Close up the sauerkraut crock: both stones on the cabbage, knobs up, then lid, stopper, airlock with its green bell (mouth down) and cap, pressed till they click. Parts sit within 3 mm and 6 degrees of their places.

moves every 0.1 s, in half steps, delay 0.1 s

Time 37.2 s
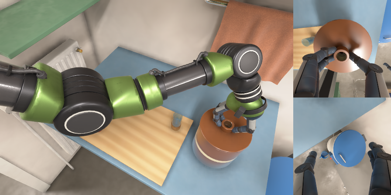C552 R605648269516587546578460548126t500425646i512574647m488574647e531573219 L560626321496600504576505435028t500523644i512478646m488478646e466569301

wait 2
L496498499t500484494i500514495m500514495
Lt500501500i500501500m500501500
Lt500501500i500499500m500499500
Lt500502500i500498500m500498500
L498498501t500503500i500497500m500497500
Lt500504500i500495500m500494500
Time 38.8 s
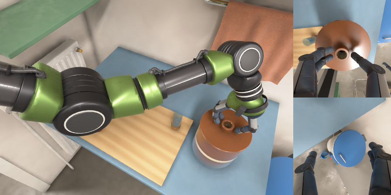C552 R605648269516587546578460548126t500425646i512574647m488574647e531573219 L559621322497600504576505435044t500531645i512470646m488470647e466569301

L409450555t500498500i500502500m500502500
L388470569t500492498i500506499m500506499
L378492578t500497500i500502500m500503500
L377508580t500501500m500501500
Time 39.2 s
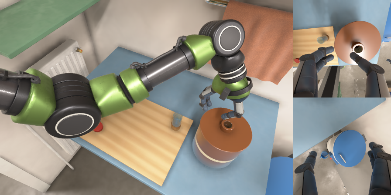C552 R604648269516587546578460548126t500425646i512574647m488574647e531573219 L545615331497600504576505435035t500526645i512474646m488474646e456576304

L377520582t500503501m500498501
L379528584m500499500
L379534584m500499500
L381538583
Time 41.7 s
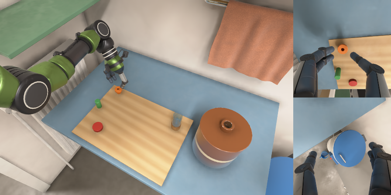C552 R604648270516587546578460548126t500425646i512574647m488574647e531573219 L463653392497600503576505435040t500529646i512473646m488472647e421583322

hold
hold
L499498496
L501498496
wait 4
L499514496
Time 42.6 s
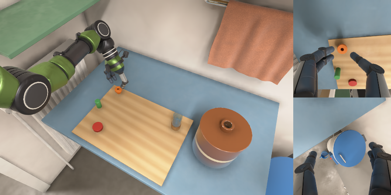C552 R604648270516587546578460548126t500425646i512574647m488574647e531573219 L463653392497600503576505435040t500529646i512473646m488472647e421584322

L498528494498498501500
L498540492
L498544494
L497540495
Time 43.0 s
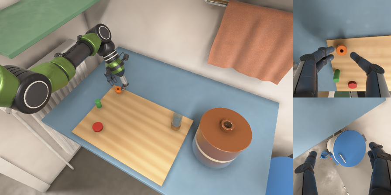C552 R604648270516587546578460548126t500425646i512574647m488574647e531573219 L463658391496600502577504436040t500529646i512473646m488472647e421583322

L497534497t500496500i500504500m500504500
L498522499t500495500m500505500
L498512499t500495500i500505500m500505500
L499506498t500495500i500505500m500505500
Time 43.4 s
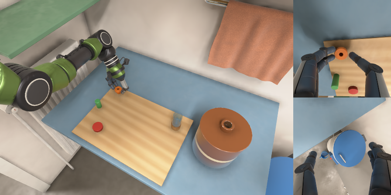C552 R604648270516587546578460548126t500425646i512574647m488574647e531573219 L463663391496600502577504436032t500525646i512476646m488476647e421583323

Lt500495500i500505500m500505500
L499500498t500499500i500500501m500501500
Lt500488496i500509497m500510497
Lt500476488i500519492m500520492
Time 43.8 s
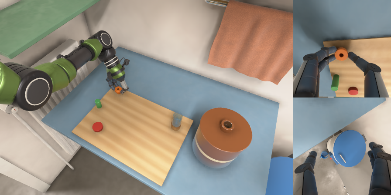C552 R604648269516587546578460548126t500425646i512574647m488574647e531573219 L463663391496600502577504436027t500522645i512478647m488478647e422582324

Lt500468482i500527488m500527488
Lt500470484
Lm500528488
hold
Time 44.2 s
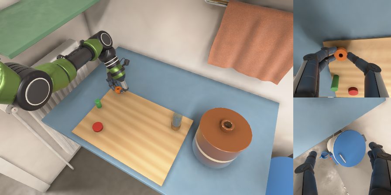C552 R604648270516587546578460548126t500425646i512574647m488574647e531573219 L463664391496600502577504436023t500519644i512479646m488479646e422582324

hold
L511474489500512500500
L527450478502528499500
L550424462504550499500
L567412447509566495500
L582404435523576492500
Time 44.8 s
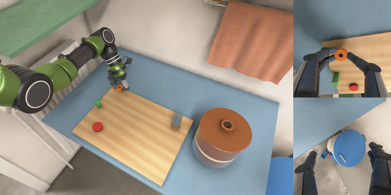C552 R604648270516587546578460548126t500425646i512574647m488574647e531573219 L468656388497600504565505424023t500519643i512479646m488479646e424584320

L590404426537582484500
L592408420551588480500
L592414418560592478500
L590422420563598481500
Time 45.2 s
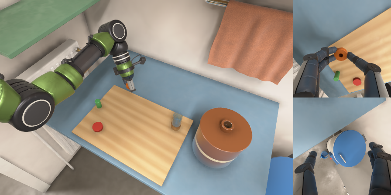C552 R604648270516587546578460548126t500425646i512574647m488574647e531573219 L483642378511597523528519406023t500519643i512479646m488479646e424589307

L586430425563604487500
L583438432561608496500
L579446438559610505500
L575452441557610512500
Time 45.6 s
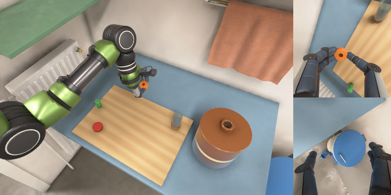C552 R604648269516587546578460548126t500425646i512574647m488574647e531573219 L495632368533585540485547413023t500519643i512479646m488479646e422592298

L573456441555610519500
L572458444552610525500
L574458443550610532500t500472486i500527488
L576460443546610540500
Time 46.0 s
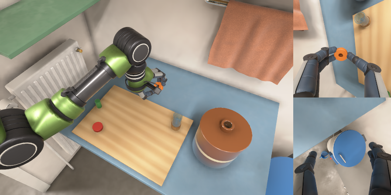C552 R604648269516587546578460548126t500425646i512574647m488574647e531573219 L509623358552576538434565461023t500519643i512479646m488479646e425592294

L579462440543608544500
L587464438538608550500
L594464434531608556500
L603466427524606560500
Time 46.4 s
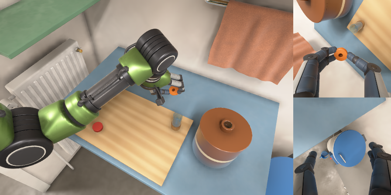C552 R604648269516587546578460548126t500425646i512574647m488574647e531573219 L522618349552582525415548521023t500519644i512479646m488479646e436588294

L613468420515600564500
L620474414503590565500
L624478413495578566500
L617486417491562558500
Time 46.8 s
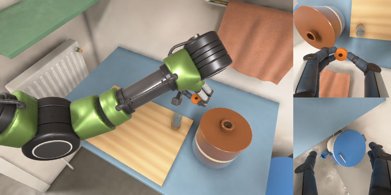C552 R604648269516587546578460548126t500425646i512574647m488574647e531573219 L540614336530595508428517567023t500519644i512479646m488479646e459576295

L604494425488550549500
L579502438490536534500
L556508452493526520500
L529508469
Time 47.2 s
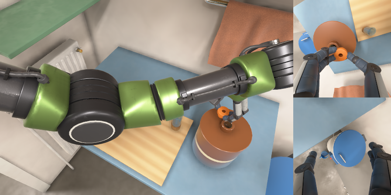C552 R605649269516587546578460548126t500425646i512574647m488574647e531573219 L556614325505600498446504584023t500519644i512479646m488479646e479558294

L513504486499508502500
Lt500473487m500529487
hold
hold
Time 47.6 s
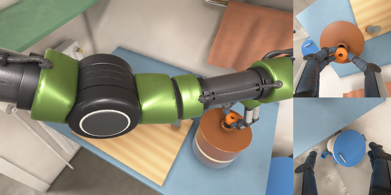C552 R604648269516587546578460548126t500425646i512574647m488574647e531573219 L559615322502600497450504587023t500519644i512479646m488479646e481554293

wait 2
L496498499
hold
L492498500
hold
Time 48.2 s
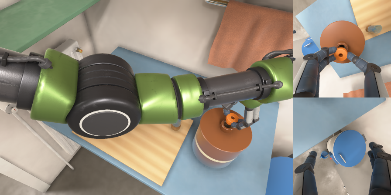C552 R605648269516587546578460548126t500425646i512574647m488574647e531573219 L559615322503600497450504587023t500519644i512479646m488479646e481554293

hold
hold
hold
L496500501
L494506502498500501500
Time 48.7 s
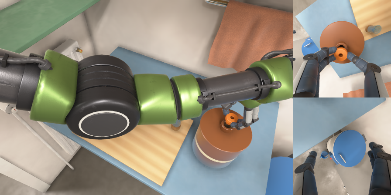C552 R605648269516587546578460548126t500425646i512574647m488574647e531573219 L559615322503600497450504587023t500519644i512479646m488479646e481555293

L494510502
L494512502497500503500
L496512499
L496512499
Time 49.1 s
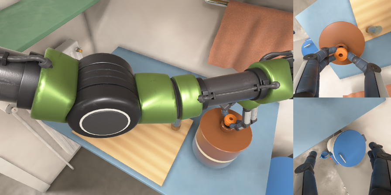C552 R605648269516587546578460548126t500425646i512574647m488574647e531573219 L559617322502600496450504587023t500519644i512479646m488479646e481554293

L496514499
L496514499t500473488i500528487
L496514499
L496514501
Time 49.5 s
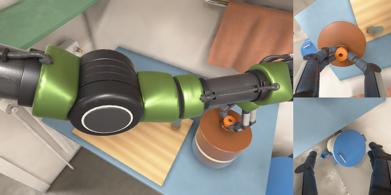C552 R605648269516587546578460548126t500425646i512574647m488574647e531573219 L559619322501600495450504587023t500520644i512480646m488479646e482553294

L494514500
L494514500
L492514500
L492514500
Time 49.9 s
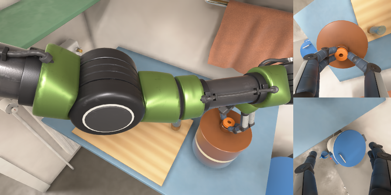C552 R605648269516587546578460548126t500425646i512574647m488574647e531573219 L559622322501600495450504587023t500520644i512480646m488480646e482552294

L492516500
L490518501
L489522499
L489526499
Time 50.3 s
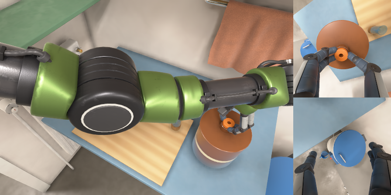C552 R604648269516587546578460548126t500425646i512574647m488574647e531573219 L559622322502600496450505587023t500520644i512480645m488480646e483552294

L487530499t500469483i500524490m500526489
L487534499
L487534497
L498498501500500500500
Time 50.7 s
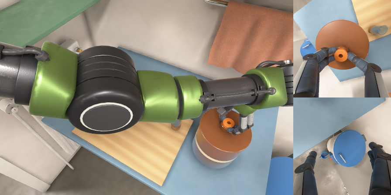C552 R604648269517587546578460548126t500425646i512574647m488574647e531573219 L559623322502600495450505587023t500519643i512479645m488478646e483551294

L496498501
L496498501501500502500
hold
hold
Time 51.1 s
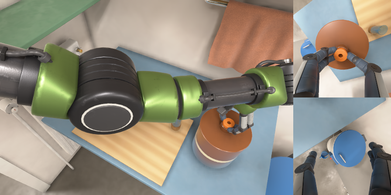C552 R605648269516587546578460548126t500425646i512574647m488574647e531573219 L559623322502600495450505587023t500519643i512479646m488478646e482552294

R496498499
L496500499
hold
L496498499500500500500
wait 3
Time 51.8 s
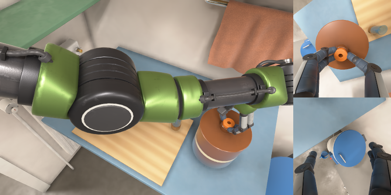C552 R605648269516587546578460548126t500425646i512574647m488574647e531573219 L559623322502600495450505587023t500519643i512479646m488478646e482552294

Lt500482493i500516495m500517495
L494500500t500497499i500503499m500503499
Lt500501500i500499500m500499500
Lt500502500i500498500m500497500
L494500500501500502500t500503500i500497500m500497500
L494500500t500503500i500496500m500496500
hold
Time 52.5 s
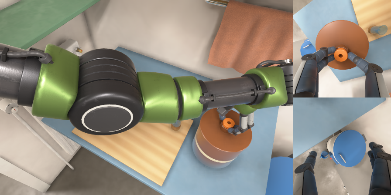C552 R605649269516587546578460548126t500425646i512574647m488574647e531573219 L559623322502600495450505587029t500522643i512476646m488475646e482553294

hold
Lt500501500m500498500
Lt500503501i500499500
L492488502t500504501i500498500
L487462506500504500500t500504501
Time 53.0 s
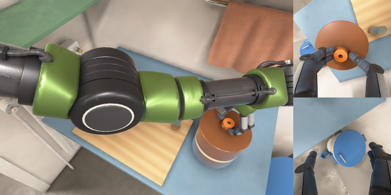C552 R605649269516587546578460548126t500425646i512574647m488574647e531573219 L559623322501600495450505587038t500527644i512473646m488471646e482552294

L468444519500510500500t500503501
L437444542502522499500i500499501
L405466563502532499500
L386504576502542499500
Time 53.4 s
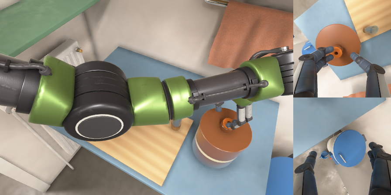C552 R605649269516587546578460548126t500425646i512574647m488574647e531573219 L554616326501600496456504590041t500529645i512471646m488471646e478559294

L382540577502548499500
L388572575502550501500
L400588568504548501500
L416596558504542501500
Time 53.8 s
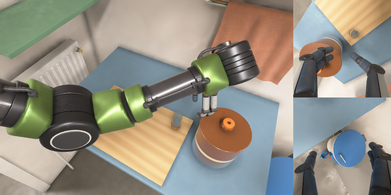C552 R604648269516587546578460548126t500425646i512574647m488574647e531573219 L535624339500600496483504598041t500530645i512471647m488471646e456578296

L433590545502534499500
L452576531502524499500
L468556521
L482534509501508498500
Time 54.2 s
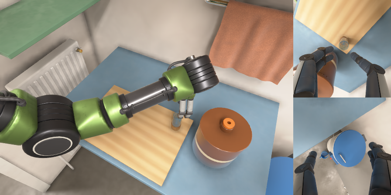C552 R604648269516587546578460548126t500425646i512574647m488574647e531573219 L527635345499600497498503600041t500530645i512471647m488471646e448583296

hold
hold
L496500501500500500500
hold
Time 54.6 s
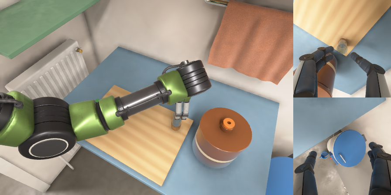C552 R604649269516587546578460548126t500425646i512574647m488574647e531573219 L526639345500600498500502600041t500530645i512471647m488471646e445584296

hold
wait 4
L500498500
hold
hold
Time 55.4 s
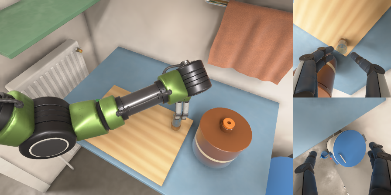C552 R604648269516587546578460548126t500425646i512574647m488574647e531573219 L526639346499600498500502600041t500530645i512471647m488471646e446584296

hold
L499518498
L501536498
L501554498
L502562499499500498500
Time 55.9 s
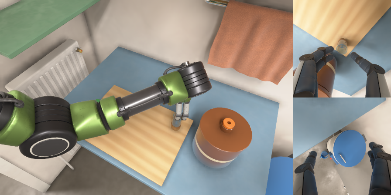C552 R604648269516587546578460548126t500425646i512574647m488574647e531573219 L526642345499600498500502600041t500530645i512471647m488471646e446584296

L500566500
L498566501t500497500i500505499m500504500
L496560499t500496500m500505500
L496550499t500496500i500505500
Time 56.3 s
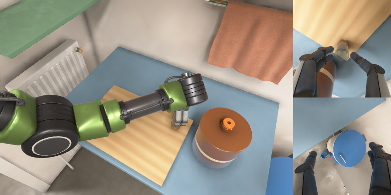C552 R605649269516587546578460548126t500425646i512574647m488574647e531573219 L527651345500600497500503600040t500529645i512472647m488472646e447583297

L496534499t500496500i500504500m500505500
Lt500496500i500504500m500505500
Lt500496500i500505500
Lt500495499i500504499m500504499
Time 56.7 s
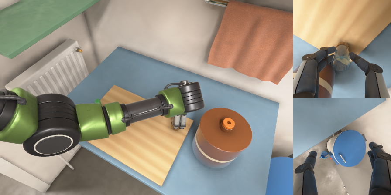C552 R604648269516587546578460548126t500425646i512574647m488574647e531573219 L527658345500600497500503600030t500524645i512477646m488478647e448583297

Lt500482493i500514495m500513495
Lt500471486i500523491m500523491
Lt500468483i500525489m500525489
Lt500469484i500526489m500526489
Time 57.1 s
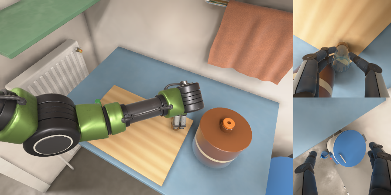C552 R604649269516587546578460548126t500425646i512574647m488574647e531573219 L527658345500600497500503600026t500522644i512478646m488479646e448583297

Lt500470485
hold
hold
L498472499
L499442498
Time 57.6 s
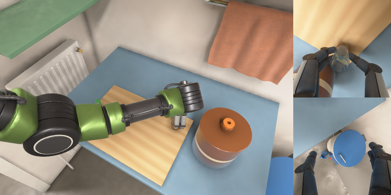C552 R604648269516587546578460548126t500425646i512574647m488574647e531573219 L527658345500600497500503600026t500521644i512478646m488479646e448583297

L509404494
L517382487
L529368478
L538364471
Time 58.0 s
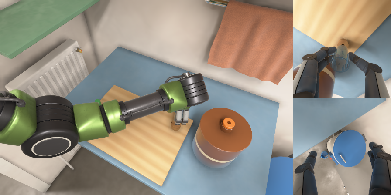C552 R604648269516587546578460548126t500425646i512574647m488574647e531573219 L528646344500600498500502600026t500521644i512478646m488479646e447583296

L545366465
L552368461
L559374457
L566378451
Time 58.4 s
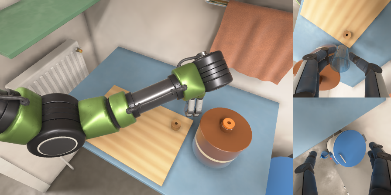C552 R605649269516587546578460548126t500425646i512574647m488574647e531573219 L536623339500600498500502600026t500521644i512478646m488479646e455579296

L576392443
L584410436
L586442434
L581472437
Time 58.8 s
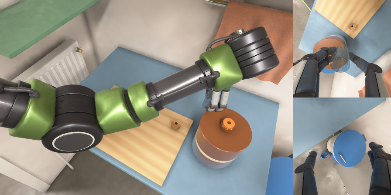C552 R604649269516587546578460548126t500425646i512574647m488574647e531573219 L548607330500600498500502600026t500521644i512478646m488479646e468570294

L563500448
L544514463
L523516479
hold
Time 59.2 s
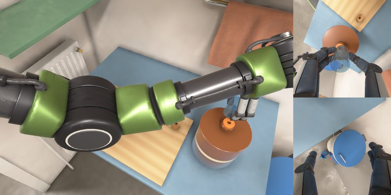C552 R605649269516587546578460548126t500425646i512574647m488574647e531573219 L559607322500600498500502600026t500521644i512478646m488479646e474563291

hold
hold
hold
hold
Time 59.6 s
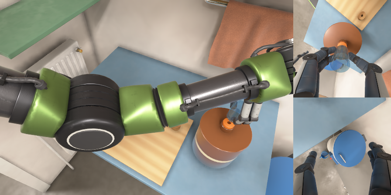C552 R604649269516587546578460548126t500425646i512574647m488574647e531573219 L560608321500600497500503600026t500521644i512478646m488479646e475563291

hold
L496500501498502501500
L496504501496502501500
L497508503494500502500
L499512502494500502500t500471486i500527489
L498514501
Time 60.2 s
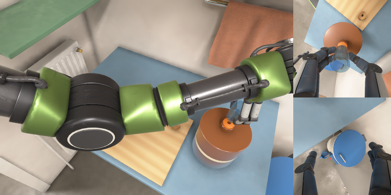C552 R605649269516587546578460548126t500425646i512574647m488574647e531573219 L560609322499600495500505600026t500521644i512478646m488479646e475562292

L498514501
L496514499
L496514499
L496514499
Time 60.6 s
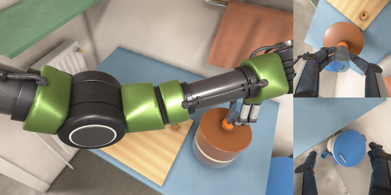C552 R605649269516587546578460548126t500425646i512574647m488574647e531573219 L560611322499600494500506600026t500521644i512478646m488479646e475562292

L496514501
L496514501
L496516501
L496514499
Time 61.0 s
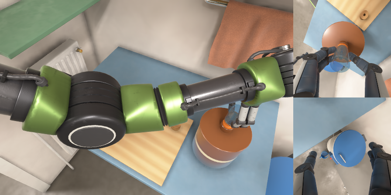C552 R604649269516587546578460548126t500425646i512574647m488574647e531573219 L560614322499600494501506600026t500521644i512478646m488479646e475562292

L496514499
L496514499
L493514498
L493516498
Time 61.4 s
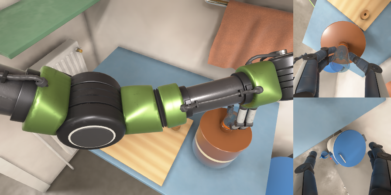C552 R604648269516587546578460548126t500425646i512574647m488574647e531573219 L560616322499600494500506600026t500521644i512478646m488479646e475563292

L491520496
L491524496
L491528496
L491532496t500470485i500526490m500525490
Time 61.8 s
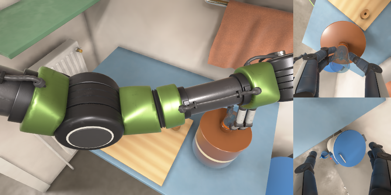C552 R604648269516587546578460548126t500425646i512574647m488574647e531573219 L560616322500600495500505600026t500522644i512479646m488479646e474563292

L488534495
L498500501500500500500
L498498501499500502500
hold
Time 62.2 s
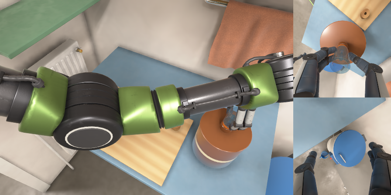C552 R604648269517587546578460548126t500425646i512574647m488574647e531573219 L560616322500600495501505600026t500521643i512479646m488479646e475563292

R498498501
hold
hold
L496498499
hold
